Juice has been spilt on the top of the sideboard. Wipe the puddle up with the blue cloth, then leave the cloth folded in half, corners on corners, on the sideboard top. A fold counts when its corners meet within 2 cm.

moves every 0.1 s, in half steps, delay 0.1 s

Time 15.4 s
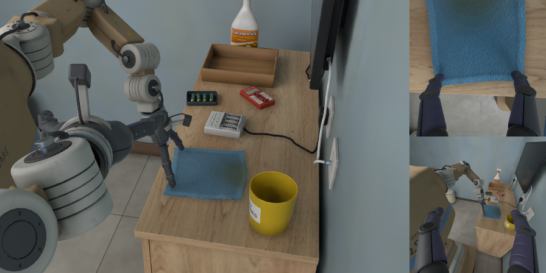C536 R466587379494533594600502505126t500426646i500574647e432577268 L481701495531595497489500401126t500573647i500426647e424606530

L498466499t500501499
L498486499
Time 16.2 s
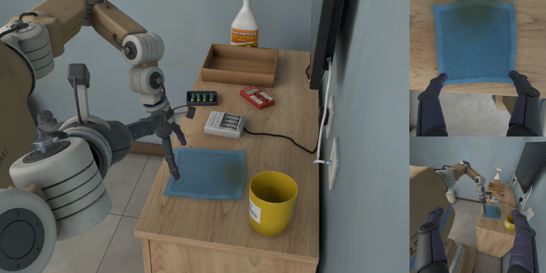C536 R466587379495533594600502505126t500426646i500574647e432577268 L484695493531595498492500400114t500566646i500435647e426605530

L542492465498488499500t500493500i500511500
L542492465500488500500t500495500i500511500
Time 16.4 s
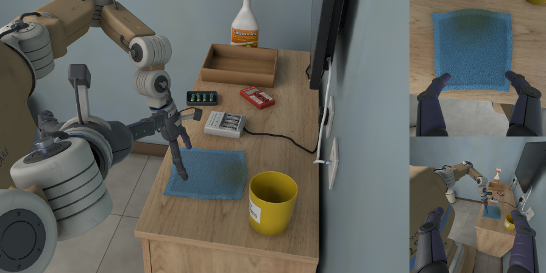C536 R467587379495533594600502505126t500426646i500574647e432577268 L489694490532595499496500400103t500560646i500440647e432605528

L541492466501488498500t500495500i500511500
L542492465500490497500t500494500i500511500
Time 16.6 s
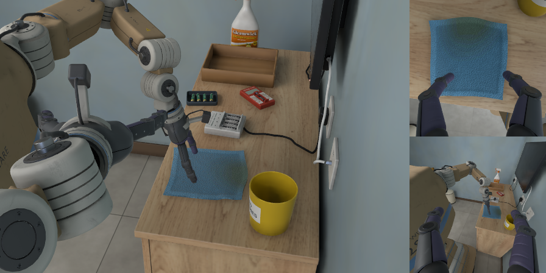C536 R466587379495533594600502505126t500426646i500574647e432577268 L493694486532595500500500400092t500556646i500447647e440605526

L542492465500490497500t500493500i500511500
L541492466501488498500t500492500i500511500e565494463
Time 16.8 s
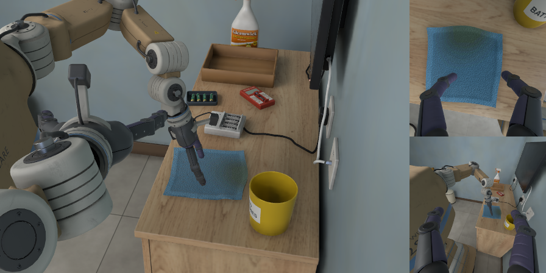C536 R466587379495533594600502505126t500426646i500574647e432577268 L498694482532595501504500400083t500553646i500454647e446605523

L542492465501488498500t500492500i500511500e564490460
L541492466500490497500t500492500i500512500
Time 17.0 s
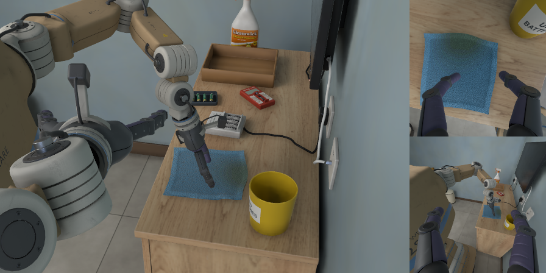C536 R466587379495533594600502505126t500426646i500574647e432577268 L503693479533594503509501400072t500548646i500460647e453605519

L537492471500490497500t500492500i500512500
L529494475500492500500t500493500i500512500
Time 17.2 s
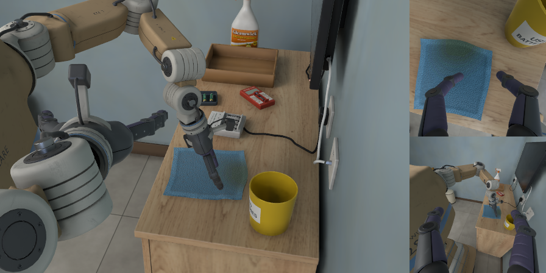C536 R467587379495533594600502505126t500426646i500574647e432577268 L508693475533594505512500401060t500543646i500466647e459604515

L522494479500494500500t500489500i500513500
L514494486501496498500t500488500i500506500
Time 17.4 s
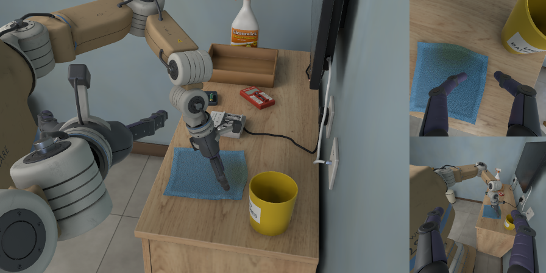C536 R466587379495533594600502505126t500426646i500574647e432577268 L511692473533594505515500401049t500539646i500473647e463603512

Lt500488500i500506500
Lt500488500i500504500
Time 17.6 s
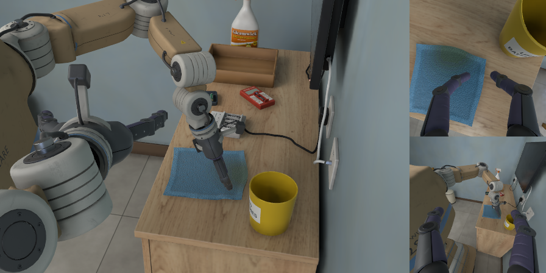C536 R466587379495533594600502505126t500426646i500574647e432577268 L512692472533594506517501401036t500531646i500478647e465603510

Lt500497499i500506498
Lt500489496i500519493
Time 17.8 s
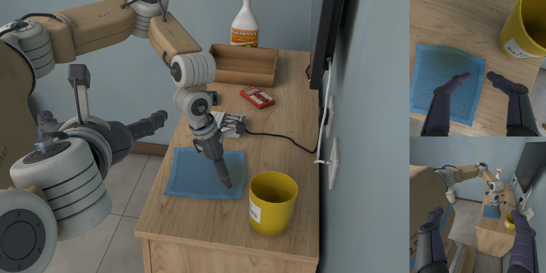C536 R466587379495533594600502505126t500426646i500574647e432577268 L512692472533594506517501401026t500524646i500481647e465603510

L503502500t500497499i500505498
L519528503t500489497i500513495
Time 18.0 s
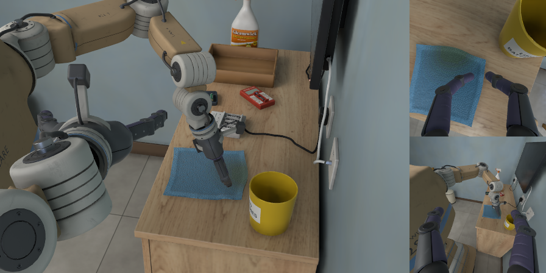C536 R466587379495533594600502505126t500426646i500574647e432577268 L512692472534594506517501401014t500520644i500489644e465603510

L535556505t500501502i500491503
L529560506t500501502i500491503
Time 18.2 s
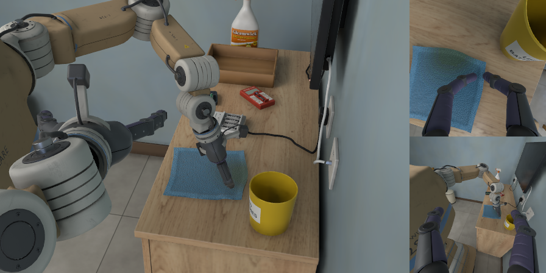C536 R466587379495533594600502505126t500426646i500574647e432577268 L515696472533594506517501401007t500516644i500493643e466605509

L515548504498500499500
L503524500
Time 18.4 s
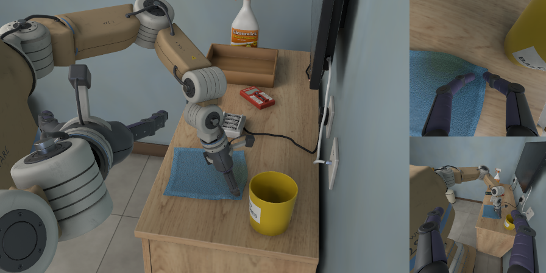C536 R467588379495533594600502505126t500426646i500574647e432577268 L518703473533594507517501401016t500518646i500485645e468608506

L498506499
Li500498501
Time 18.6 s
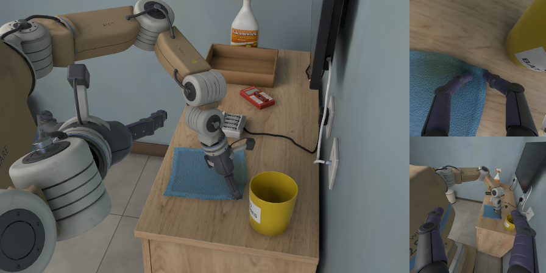C536 R466587379495533594600502505126t500426646i500574647e432577268 L519704473534594506517500401017t500517645i500483646e468609506

hold
Lt500497501i500503501
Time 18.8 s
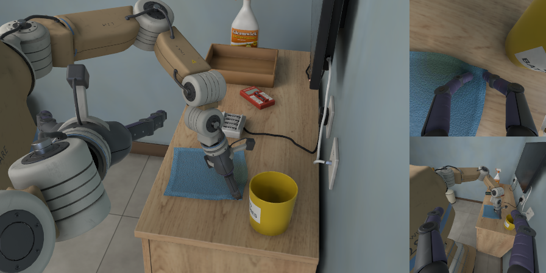C536 R466587379495533594600502505126t500426646i500574647e432577268 L519704473534594506517500401017t500517645i500483646e468610506

hold
Lt500497501i500504501
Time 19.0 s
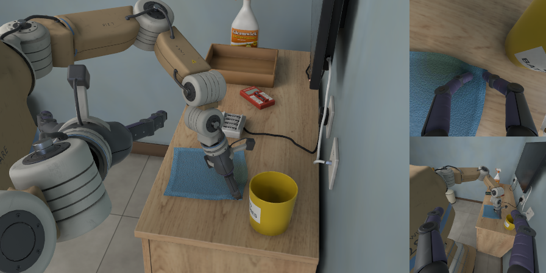C536 R466587379495533594600502505126t500426646i500574647e432577268 L519704472534594506517500401016t500516646i500483646e468610506

Lt500495500i500505500
Lt500495500i500505500
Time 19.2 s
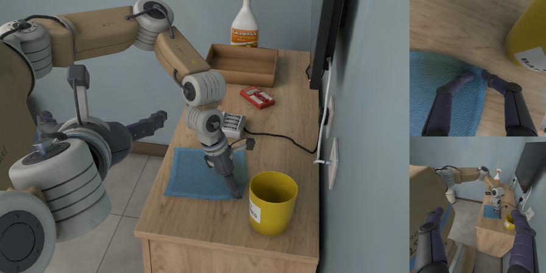C536 R466587379495533594600502505126t500426646i500574647e432577268 L519704472534594506517500401013t500515646i500485647e468610506

Lt500495500i500506500
Lt500495500
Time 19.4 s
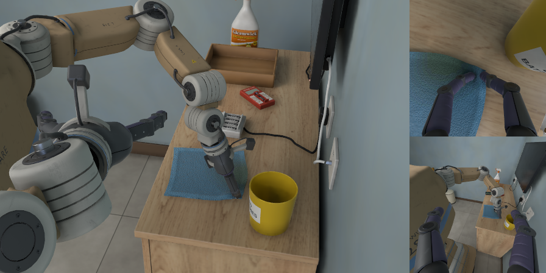C536 R466587379495533594600502505126t500426646i500574647e432577268 L519704473534594506517500401007t500511646i500487647e468610506

L496506502t500495500i500506500
Lt500495500i500506500
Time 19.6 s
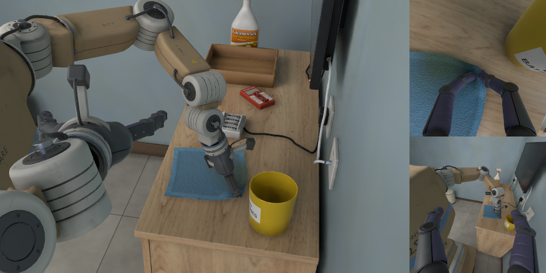C536 R466587379495533594600502505126t500426646i500574647e432577268 L519704473534594506517500401003t500509646i500489647e468609506

Lt500499500i500502499
Lt500489495i500517492
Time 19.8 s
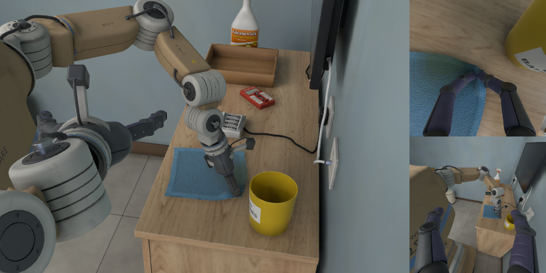C536 R466587379495533594600502505126t500426646i500574647e432577268 L519704473534594506517500401002t500508647i500490648e468609506

Lt500479489i500531482
L496504502t500473483i500540473
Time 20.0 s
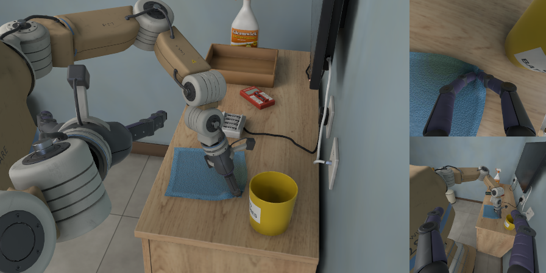C536 R466587379495533594600502505126t500426646i500574647e432577268 L519704473534594506517500401001t500507646i500490647e468610506

L495496503
L495486506
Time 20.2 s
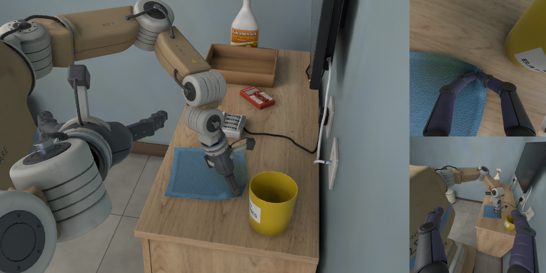C536 R466587379495533594600502505126t500426646i500574647e432577268 L519704473534594506517500401000t500506646i500490647e468609506

L497472516
L498462524
